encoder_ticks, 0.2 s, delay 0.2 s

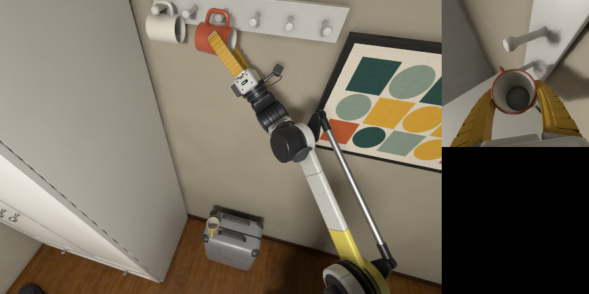R joints 7 26 64 -28 -39 -108, 810 -20 1717, 81 20 55, 51 -70 -50, 75. Torso joints 88. Camera 271 281 2002, 55 -32 -77, -49 -87 1
2130,2342,2776,1724,1604,816,75,88

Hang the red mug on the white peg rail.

2136,2362,2769,1725,1602,819,64,88
